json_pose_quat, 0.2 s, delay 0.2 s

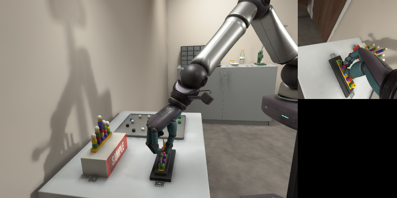R 638 244 63, 0 0 -100, 94 33 0, 7, tips 14 35 124, 23 58 125, 6 57 125, -10 43 55, -22 42 50. Base. Camera 691 768 365, -3 -96 -26, -100 5 -5
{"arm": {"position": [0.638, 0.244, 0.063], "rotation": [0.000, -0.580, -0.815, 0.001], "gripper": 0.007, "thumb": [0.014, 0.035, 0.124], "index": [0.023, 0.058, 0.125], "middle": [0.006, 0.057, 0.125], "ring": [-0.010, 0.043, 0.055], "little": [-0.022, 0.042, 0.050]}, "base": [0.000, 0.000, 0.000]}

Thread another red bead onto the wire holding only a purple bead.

{"arm": {"position": [0.639, 0.244, 0.052], "gripper": 0.000, "thumb": [0.013, 0.043, 0.122], "index": [0.023, 0.054, 0.124], "middle": [0.006, 0.052, 0.123], "ring": [-0.011, 0.044, 0.055], "little": [-0.021, 0.041, 0.051]}}
